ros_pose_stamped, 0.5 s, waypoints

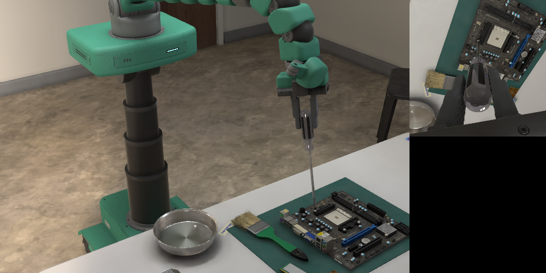R 832 57 236, 19 1 -98, 76 63 16, 27. Camera 1759 -755 846, -77 44 -46, 52 85 -4
pose: {position: {x: 0.8321, y: 0.0573, z: 0.2359}, orientation: {x: 0.427, y: 0.899, z: 0.047, w: 0.086}}
gripper: {position: 0.0271}

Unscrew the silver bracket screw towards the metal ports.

pose: {position: {x: 0.8319, y: 0.0532, z: 0.2326}, orientation: {x: -0.070, y: 0.993, z: 0.002, w: 0.098}}
gripper: {position: 0.0005}
